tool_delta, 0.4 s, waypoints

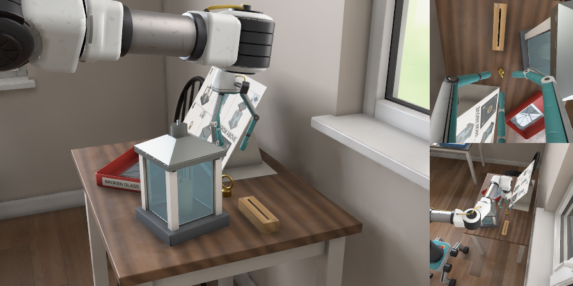R 30 460 1230, -1 100 -1, -100 -1 7, 58, tips 0 -35 200, 30 18 200, -30 18 199. Base. Camera 605, 0 35 94, 100 1 0

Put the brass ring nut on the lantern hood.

R490503601501499469501t500500500i500500500m500500500 B500500500
